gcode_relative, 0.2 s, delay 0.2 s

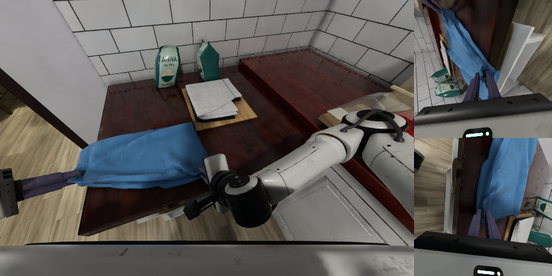R 348 12 883, 55 29 -78, 75 25 62, 13. L 330 440 879, 59 -55 -59, -43 41 -81, 19. Base. Head 0 52. Camera 145 0 1321, 62 0 -78, 0 -100 0

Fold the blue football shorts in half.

T1 G91 G1 X0.0 Y0.0 Z0.0 A0.0 B0.0 C0.0 S12.3
T2 G91 G1 X0.0 Y0.0 Z0.0 A0.0 B0.0 C0.0 S23.8
